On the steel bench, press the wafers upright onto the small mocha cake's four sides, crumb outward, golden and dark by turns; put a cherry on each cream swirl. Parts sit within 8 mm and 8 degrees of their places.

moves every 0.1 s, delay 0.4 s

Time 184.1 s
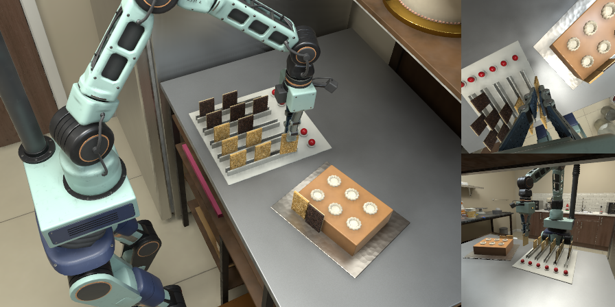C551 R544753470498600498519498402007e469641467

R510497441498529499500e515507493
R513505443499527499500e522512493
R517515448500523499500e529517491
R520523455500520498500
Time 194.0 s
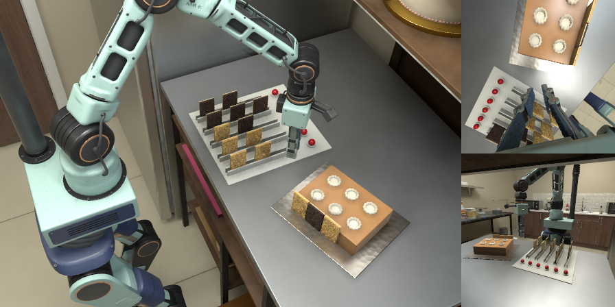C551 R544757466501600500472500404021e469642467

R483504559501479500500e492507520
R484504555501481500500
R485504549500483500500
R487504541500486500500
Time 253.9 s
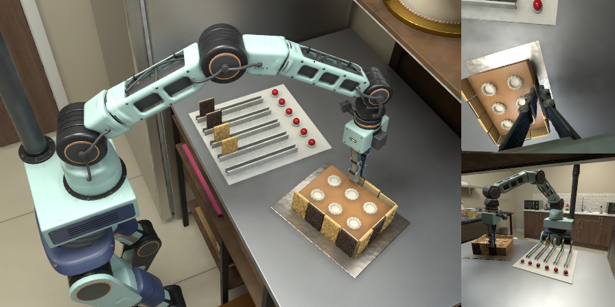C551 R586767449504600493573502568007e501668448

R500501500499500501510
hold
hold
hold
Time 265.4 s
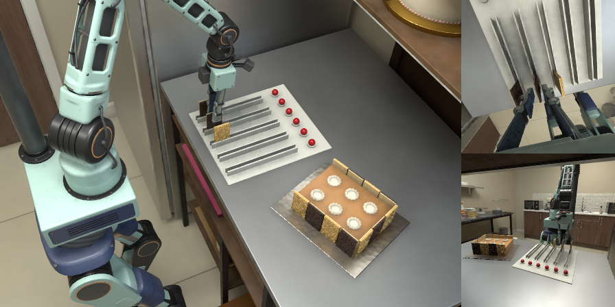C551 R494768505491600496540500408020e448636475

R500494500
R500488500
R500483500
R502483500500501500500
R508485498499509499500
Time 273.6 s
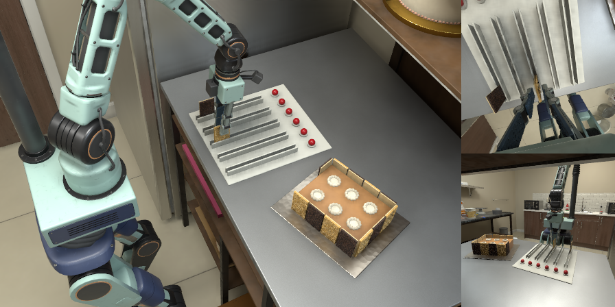C551 R499768493491600496541500409022e451634470

hold
hold
hold
hold
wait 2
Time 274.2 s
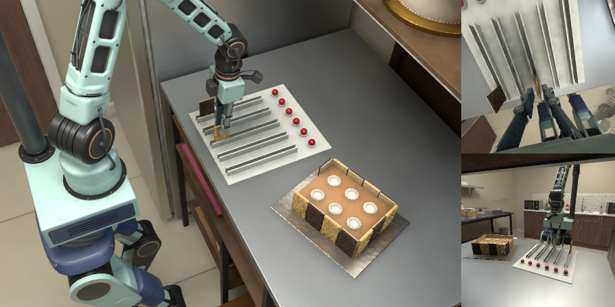C551 R499768493491600496540500409022e450634471

hold
R500495500
R500488500
R500483500
R501483499500502500500
R506486496500509499500
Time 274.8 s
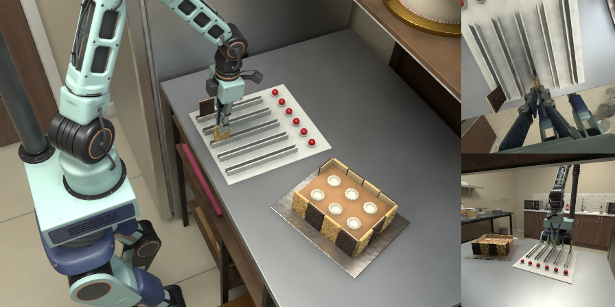C551 R499768493491600496540500409007e450634471

R511488492499517499500
R517491488499525498500
R521494485499532498500
R525497481499538497500
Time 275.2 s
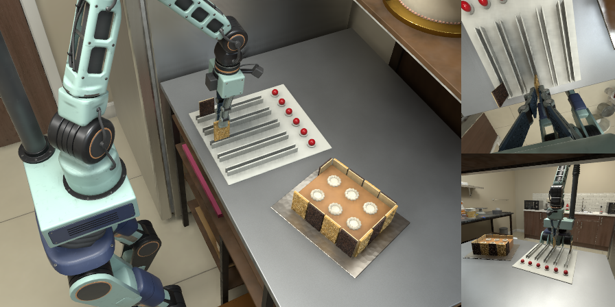C551 R499762493491600496539500408007e447632467

R528499480499541497500
R531500478499543497500
R532501476500544497500
R533503476500544497500e514511512
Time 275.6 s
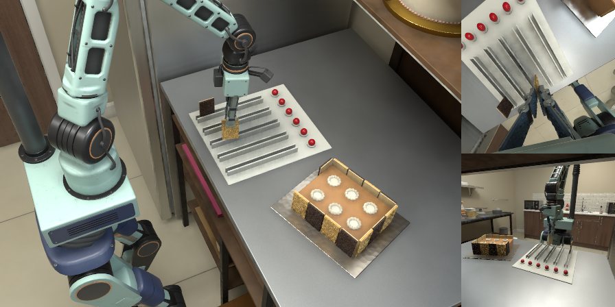C551 R506758488493600498505498400007e448632466

R534504475500544497500e517513514
R534505476501544497500e519514512
R534505475502545497500e522516511
R533506475502545498500
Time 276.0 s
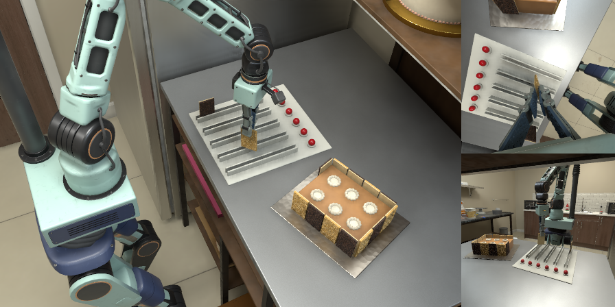C551 R517758480496600499451497413007e452634469

R533507476502545498500
R531507478503543499500
R528507479503541499500
R526507481503539499500
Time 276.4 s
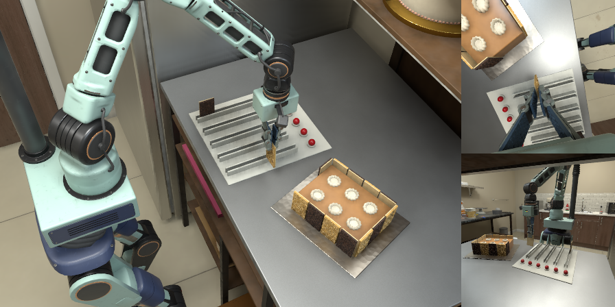C551 R532760469499600502408500462007e461641474

R523507484503535499500
R518506487502528499500
R514505490502522499500
R507503494501512500500
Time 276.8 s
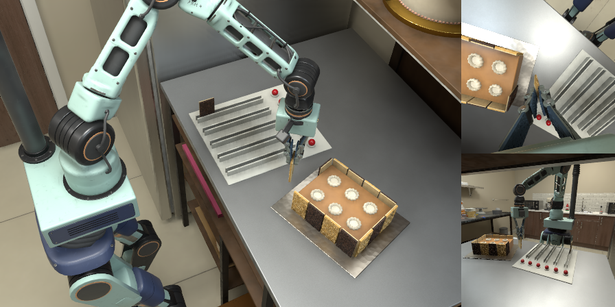C551 R547763458503600505406501534007e472649477

R502501498
hold
hold
hold
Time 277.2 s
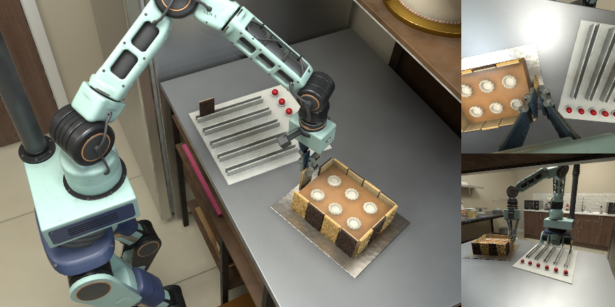C551 R555766452506600506430500572007e479655478

R503501497
R506503494500500501500
R507503493
R507502494
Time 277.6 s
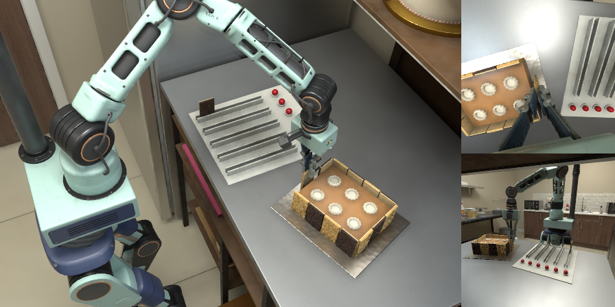C551 R556766452506600506433500574007e479656478

hold
hold
R501501499
R500500500500500499510
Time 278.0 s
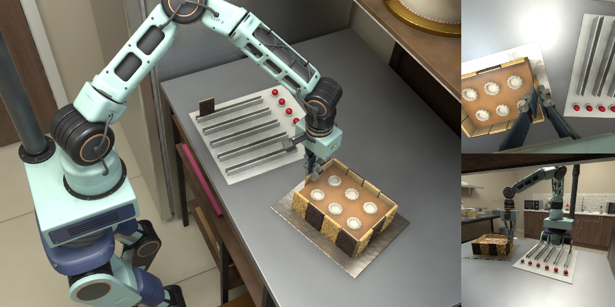C551 R558767450505600506433499574007e482657477

hold
hold
hold
hold
R500496500
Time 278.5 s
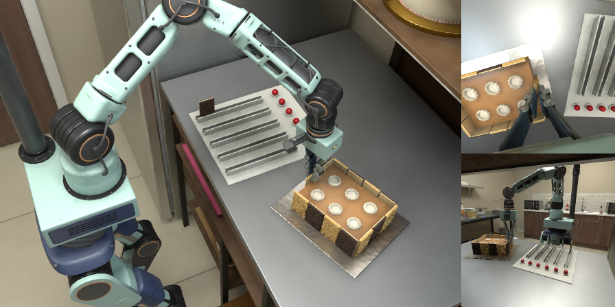C551 R558767450505600506432499574009e482658476

R499490501
R499485501
R499484501499499500505
R494485506499492500500e490493503
R487488514499483500500
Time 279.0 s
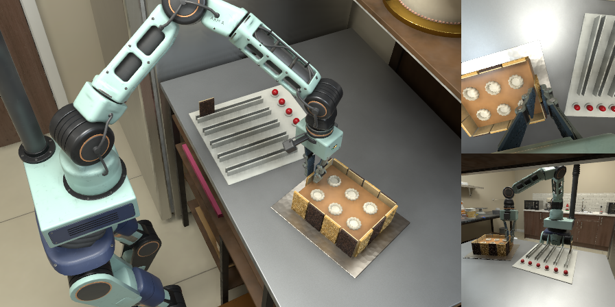C551 R558766450505600506432499574017e482657476

R479491521498474500500
R474494525497468500500
R469496530497463501500
R465497535497459501500
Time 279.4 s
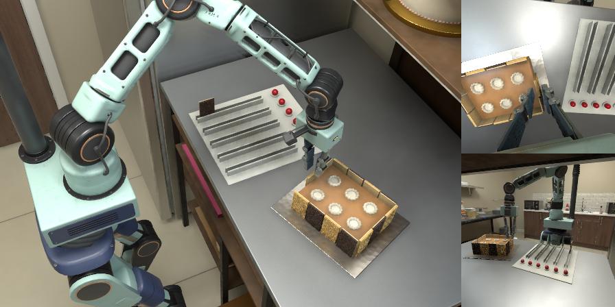C551 R558761450506600506431500572022e479654476

R462499538497456501500
R460500539498455501500
R459501540498455501500
R458502541498456502500
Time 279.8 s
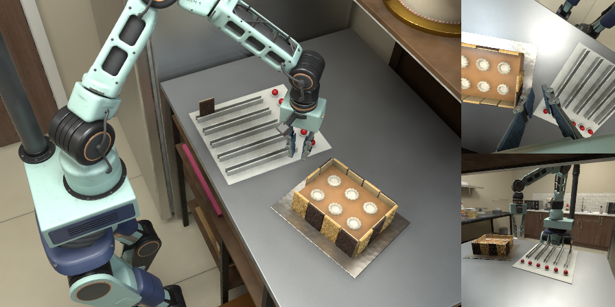C551 R547757461503600504405502532022e468647477

R457503542499456502500
R457504543499455503500e480492499
R458504540499456503500e484495501
R459504540500455503500e487496500
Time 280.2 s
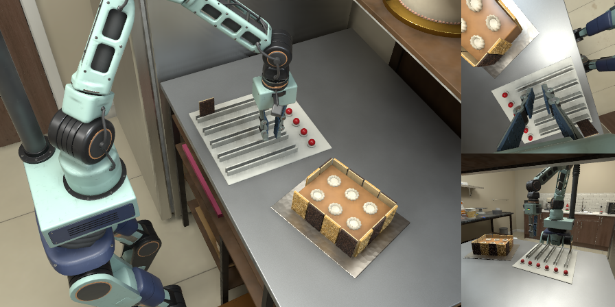C551 R529757478501600502406501466022e455639475

R462504537501457503500
R465504534501459503500
R467504532501461503500
R472503528501466503500
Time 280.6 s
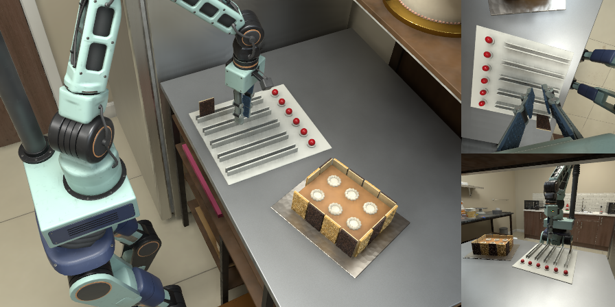C551 R511758496497600499448498415022e447635474

R477503523501471503500
R483503517501478502500
R491501509501489501500
R497500503501497501500
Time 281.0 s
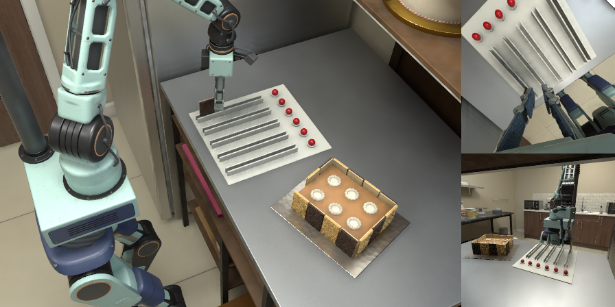C551 R495760511494600497508498400022e443634475

hold
hold
R496500497
R492500495
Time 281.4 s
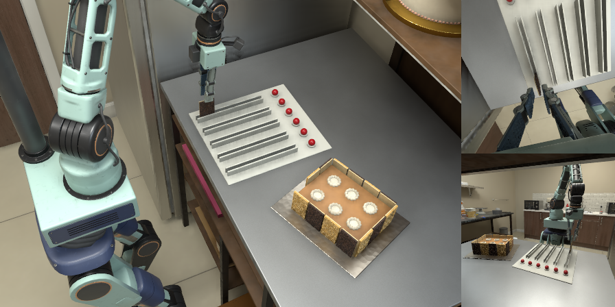C551 R488761518493600496540499408022e442635476

R494500496
hold
R500500500
hold
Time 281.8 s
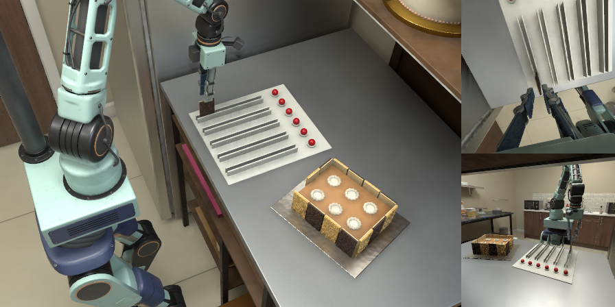C551 R487761518492600496540500408022e442635476

hold
R505500502
R508500504
R506500503
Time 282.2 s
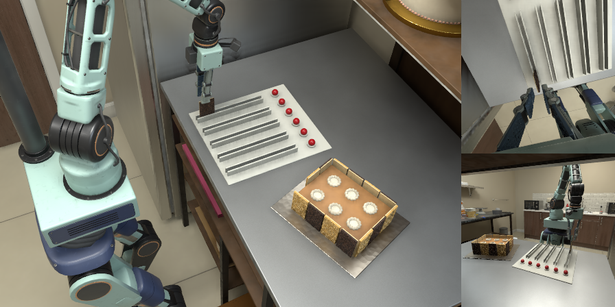C551 R486761517492600497540500408022e441634474

hold
hold
R501512500
R501522500499499501500
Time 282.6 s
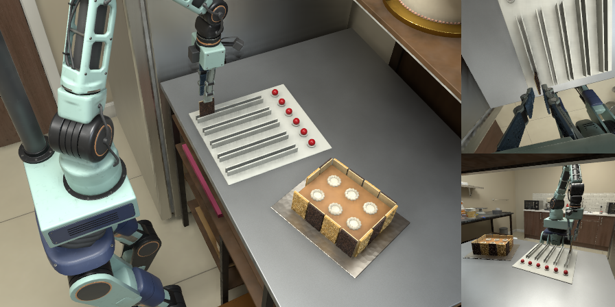C551 R488761518492600496540500408022e442634475

R501520500
R500510501
R500503500
hold
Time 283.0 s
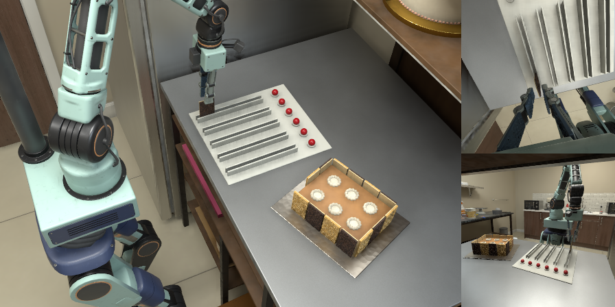C551 R488763518492600497540500408022e443635477

hold
R500500500500500500486
hold
hold
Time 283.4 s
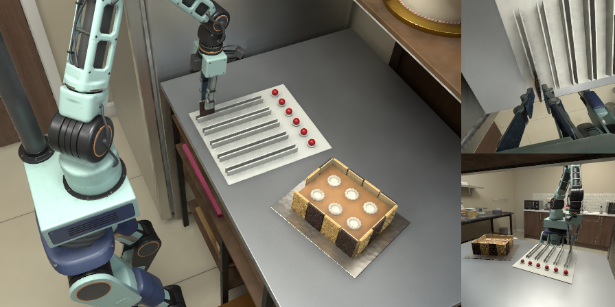C551 R488768518491600496541499409022e445638480

hold
hold
hold
R500494500
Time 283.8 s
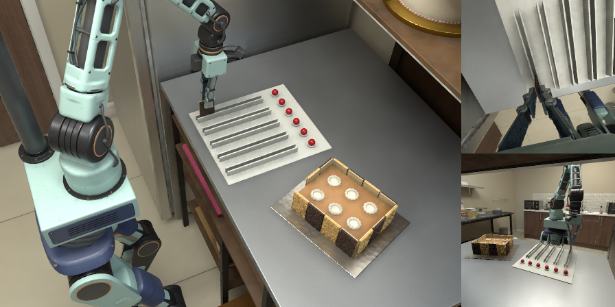C551 R488768518491600496541500409007e445638480

R500488500
R500483500
R501483499500502500500
R505484493500509499500
R511488485499517499500
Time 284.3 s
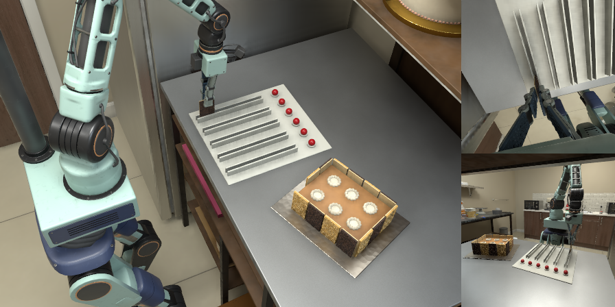C551 R488767518491599495541499409007e445638480

R517491478499526498500e496496494
R523493472499533497500
R526495467499537497500
R529497462499541497500
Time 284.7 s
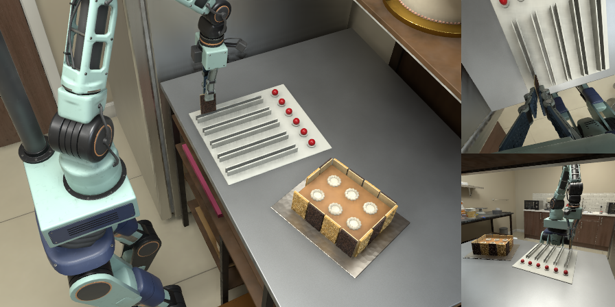C551 R490760516492600496532499405007e443635475

R532499459499543497500
R533501458500544497500
R535502456500545497500
R535503454500545498500
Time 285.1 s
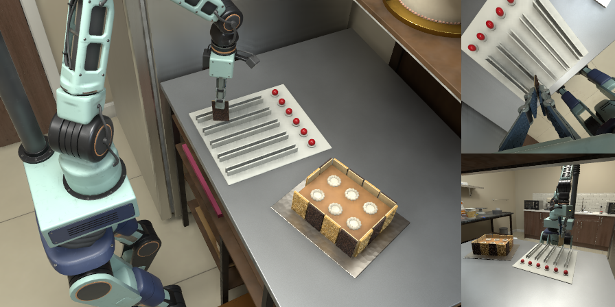C551 R500757503494600498482497402007e442633472

R536504454501545498500
R535505456501544498500e520511508
R535506456501544498500e523514509
R534507457502544498500e526515508
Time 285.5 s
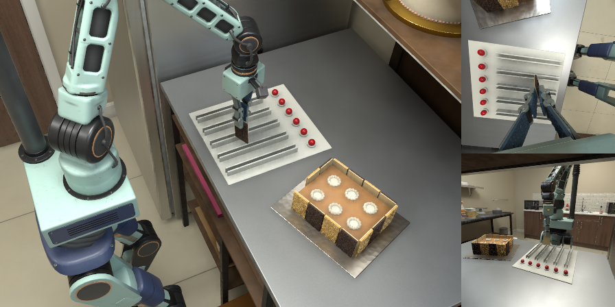C551 R514757485498600501425499434007e446633471

R532508460503543498500
R529509462503542499500
R526509466502538499500
R523508471502534499500
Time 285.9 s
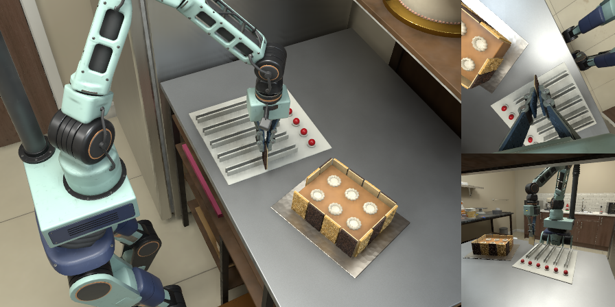C551 R529760466501600503400501495007e456638473

R519507477502528499500
R515506482502522500500
R507504491501512500500
R502501497
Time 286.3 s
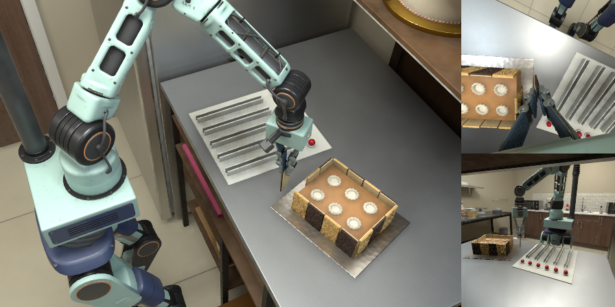C551 R542764450505600505415501553007e469645475

hold
hold
R500501500
R503502496501500500500
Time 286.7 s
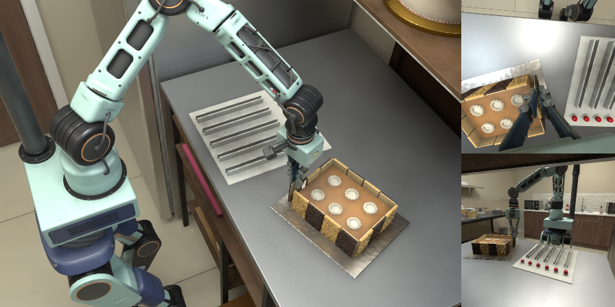C551 R547766444506600506433499574007e476650474

R506504493
R507504492501499501500
R506502494
hold
hold
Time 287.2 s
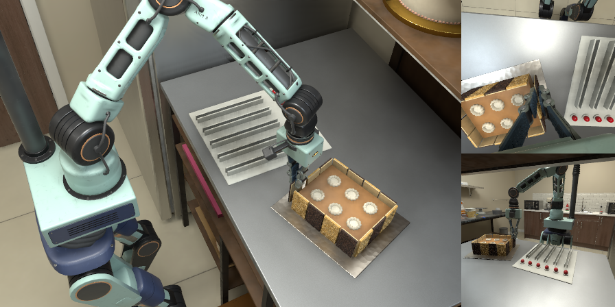C551 R547766443506600506433500574007e477651474

R501500499
R500500499499500499510
hold
R500500499
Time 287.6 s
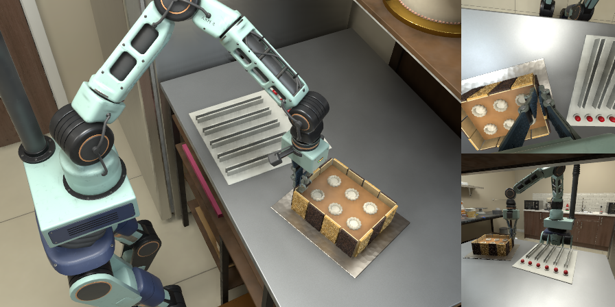C551 R549767441505600508432498573007e480652472

hold
R500499501
R500495501
R499490501
R499486500
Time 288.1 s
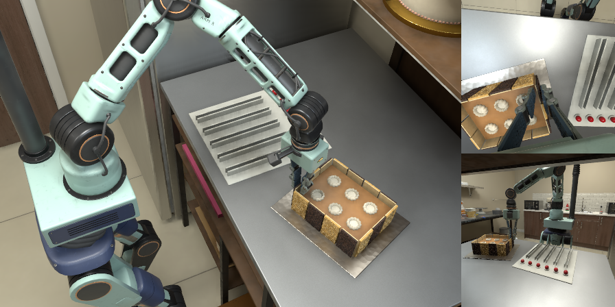C551 R549767441506600507432499573017e479652472

R500484501500498500500
R502486506499489500500
R503490512498477499483
R505495518497466498500e496497500
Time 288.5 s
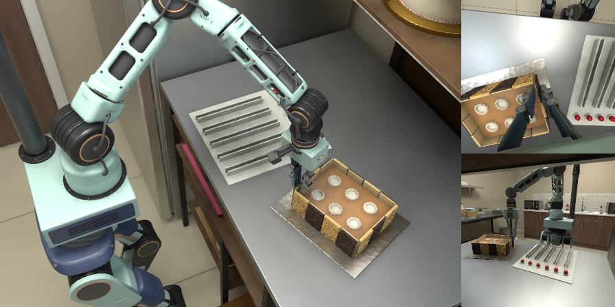C551 R549765441506600507432499573017e478651472

R506498522497459498500
R507501526497457498500
R508504529497456498500
R509506531496456499500
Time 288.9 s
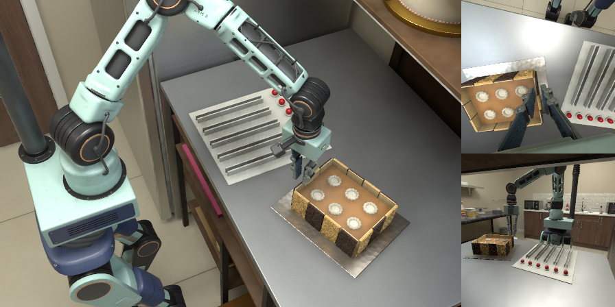C551 R549760443505600507424500565017e475648472

R510509532496455499500
R510511532497455499500
R510513533498454499500
R510513533498455500500e510512506
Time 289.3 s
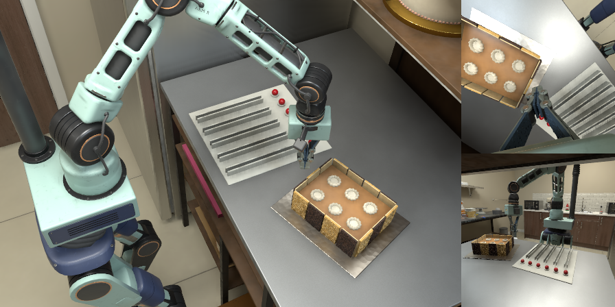C551 R552760454505600505400505502000e475648471

R510513532497455500531
R510514531498455500500
R509514529498455500500
R508512526499456500500
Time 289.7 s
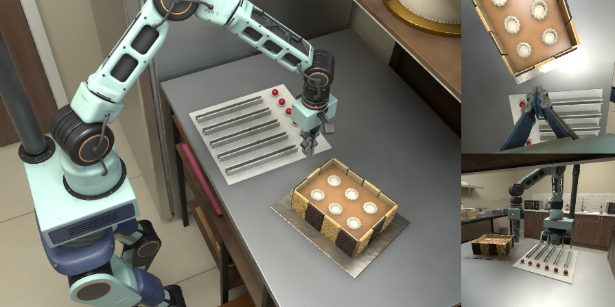C551 R557764468503600503421504438000e478651472

R507511523499458500500
R506509518499463500500
R505507514500470500500
R503504508500483500500
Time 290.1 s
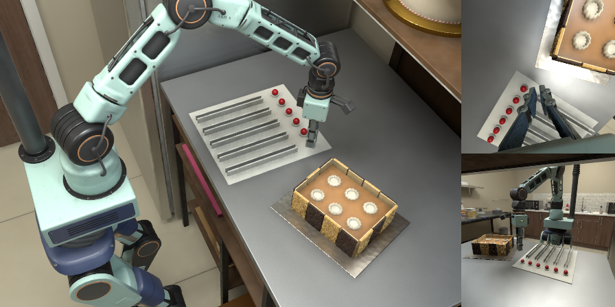C551 R561770482501600501478501403017e484658475

hold
hold
hold
R500511502
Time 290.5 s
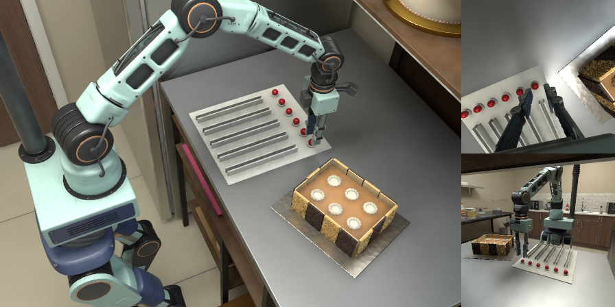C551 R564774490500600500532500405031e488662474

R500521503501500501500
R499519503
R500510501
hold
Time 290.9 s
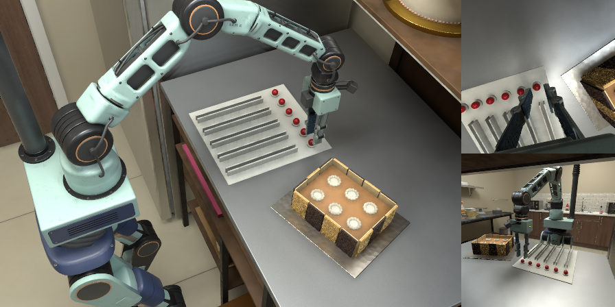C551 R564774491500600500537500407031e488663474

R500502500
hold
R500500500500500500489
hold
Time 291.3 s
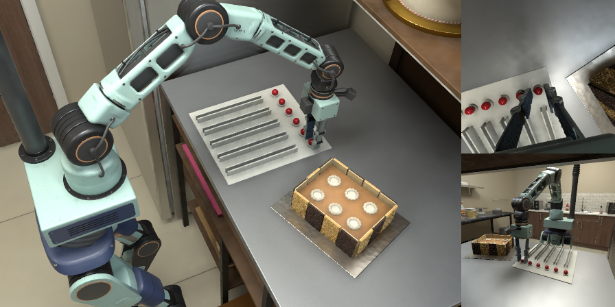C551 R564781492499600501537501407031e491666475

hold
hold
hold
hold
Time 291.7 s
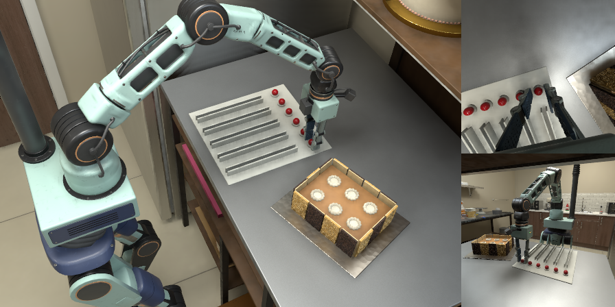C551 R564782492499600501537501407030e491666475

R500493500
R501485498
R505477490499502500500
R511473481499504500500
R517470471499506500500
